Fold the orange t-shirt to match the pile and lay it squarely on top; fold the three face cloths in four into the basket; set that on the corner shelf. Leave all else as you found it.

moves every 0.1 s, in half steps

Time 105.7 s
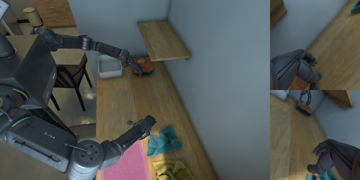C550 R526690339502600504553495585036t513516604i517564605m503564605r489564602l477566592e468609273 L510684440500600501400500502031t513480604i518437605m503437605r490435602l477434592e416629465

R487500483497494500500 L462496399500520500500
R487500483500494500500 L460498395499522502500e500510490
R487502483500494500500 L458498391497522500500e502510487
R486502482500494500500 L457498388499524502500
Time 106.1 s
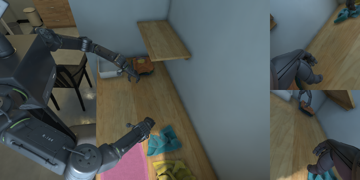C550 R524691336502600504550496586036t513516604i517564605m503564605r489564602l477566592e466609271 L503684422500600500401500515035t513485604i518437605m503436605r490435602l477434592e415631464

R486502482500494500500 L455498387500524500500
R486502482500492500500 L457498385500524500500
R486502482499492502500 L457498385498524499500
R487502481497492500500 L455500381497526500500
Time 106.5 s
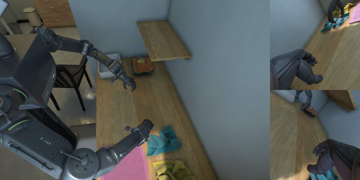C550 R522691333502600503546496589036t513516604i517564605m503564605r489564602l477566592e464610268 L495684401500600501404500529035t513485604i518437605m503436605r490435602l477434592e417635460

R488502479497492500500 L454502379499526502500
R487502481500492500500 L452504377500526500500
R488504479500492500500 L454504376500526500500
R486504478499492502500 L452506375500526500500
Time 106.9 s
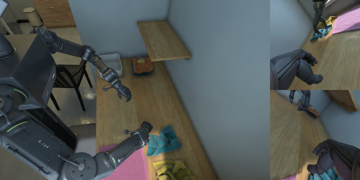C550 R520692330501600503542497591036t513516604i517564605m503564605r489564602l477566592e462611265 L488684383500600501409500542035t513485604i518437605m503436605r490435602l477434592e420641451

R486504478497492500500 L453508373500526500500e530528438
R485504480497492500500 L452510375500526500500e531526433
R488506479498492499500 L452510377497526500500
R488506479499492502500 L454510379497526500500
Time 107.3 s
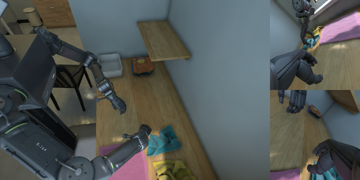C550 R518693326501600502537498593036t513516604i517564605m503564605r489564602l477566592e461612263 L479686358500600500418500557035t513485604i518437605m503436605r490435602l477434592e425646440

R487506481499492502500 L455512381500526500500
R487506481499492502500 L455514387500526500500
R487508481498492499500 L456514393500526500500
R487508481498492499500 L460514398498526499500
